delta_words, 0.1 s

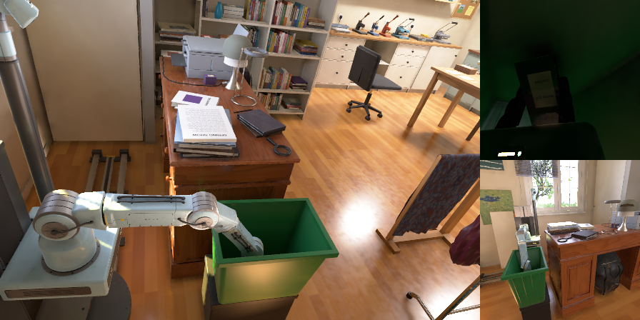R 210 1123 783, 11 98 17, -82 0 58, 48. Base. Camera 1466, 8 56 82, 99 -15 0

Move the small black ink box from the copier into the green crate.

R away 1 close 10 B500500500
